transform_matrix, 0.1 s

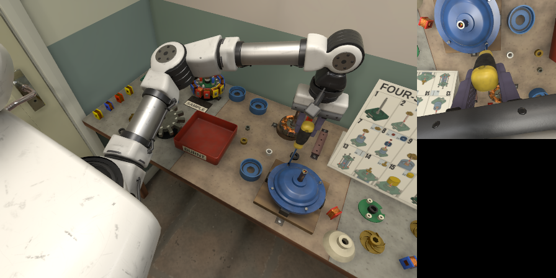R 688 -266 1030, -1 1 -100, -17 98 1, 30. Base. Camera 199 -266 1499, 54 34 -77, 53 -85 -1
matrix: -0.985 -0.173 -0.007 0.688 -0.174 0.985 0.006 -0.266 0.005 0.008 -1.000 1.030; gripper: 0.030
base: 0.000 0.000 0.000

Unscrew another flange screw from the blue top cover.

matrix: -0.793 -0.609 -0.003 0.689 -0.609 0.793 0.009 -0.264 -0.003 0.009 -1.000 1.026; gripper: 0.020
